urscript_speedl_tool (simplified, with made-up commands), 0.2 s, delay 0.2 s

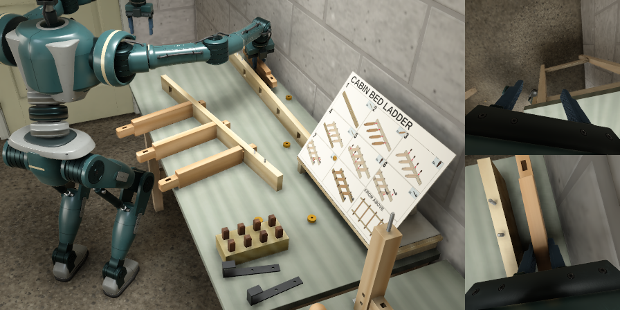R 109 915 1837, 0 93 36, 94 -12 32, 23. L -400 851 2027, -1 100 -4, 99 0 -13, 75. Base. Camera 964, 0 60 80, 100 0 0

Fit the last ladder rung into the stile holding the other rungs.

right: speedl(in_tool([0.050, 0.002, -0.148, 0.00, 0.00, 0.00]), a=5)
right: rq_move(254)
left: speedl(in_tool([0.000, 0.000, 0.000, 0.00, 0.00, 0.00]), a=5)
left: rq_move(81)
set_base([0.000, 0.000, 0.00])
